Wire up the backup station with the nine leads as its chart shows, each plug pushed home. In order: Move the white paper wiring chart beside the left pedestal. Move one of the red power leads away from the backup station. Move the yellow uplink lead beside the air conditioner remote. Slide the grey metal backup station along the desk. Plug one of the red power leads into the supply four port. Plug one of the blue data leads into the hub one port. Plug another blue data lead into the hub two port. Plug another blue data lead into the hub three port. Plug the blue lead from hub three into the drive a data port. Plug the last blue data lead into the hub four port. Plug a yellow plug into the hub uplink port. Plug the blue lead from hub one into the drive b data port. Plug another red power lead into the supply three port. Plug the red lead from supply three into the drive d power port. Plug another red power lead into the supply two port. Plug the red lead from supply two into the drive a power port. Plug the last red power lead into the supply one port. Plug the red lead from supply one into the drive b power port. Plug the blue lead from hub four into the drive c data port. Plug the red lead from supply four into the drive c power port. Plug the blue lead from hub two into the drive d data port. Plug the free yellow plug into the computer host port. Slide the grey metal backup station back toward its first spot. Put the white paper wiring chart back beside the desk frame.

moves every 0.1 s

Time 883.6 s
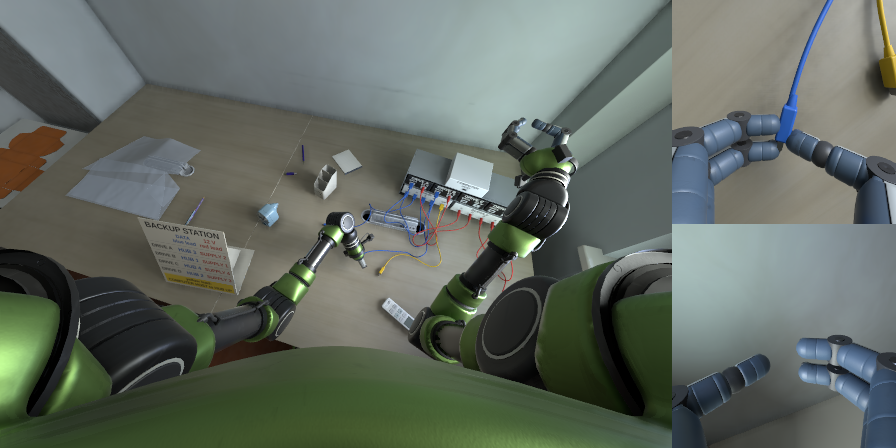C562 R608586363489487599401512491021t500480629i512518630m488519631e562655255 L521720331519598510547500412004t500510628i512489631m488490630e459652268 E500562

L479491537502502497500
L481490536502502497500
L486486536502503497500
L491483534501503497500
L498477532501503497500
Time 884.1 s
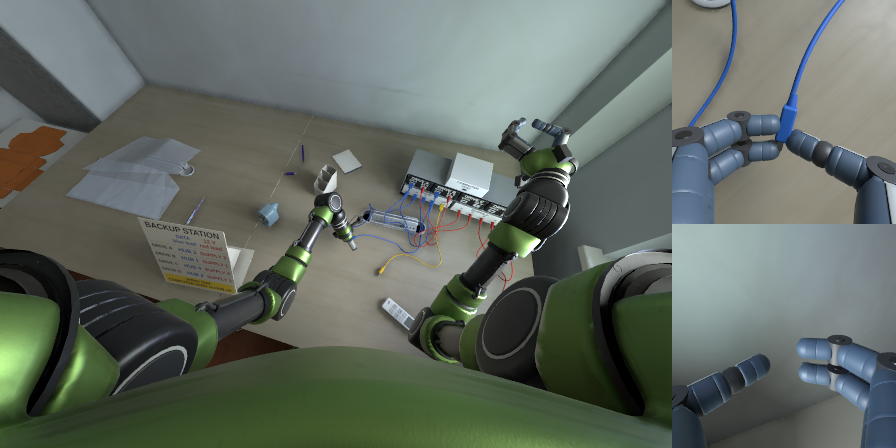C562 R608586363489487599401512491021t500480629i512518630m488519631e562655255 L514714348524596511543500410004t500510628i512489631m488490630e460649278 E500562

L504472529502503497500
L509468525502503497500t500492496m500508495
L511466522502503497500
L513464516
L514462511501502497500
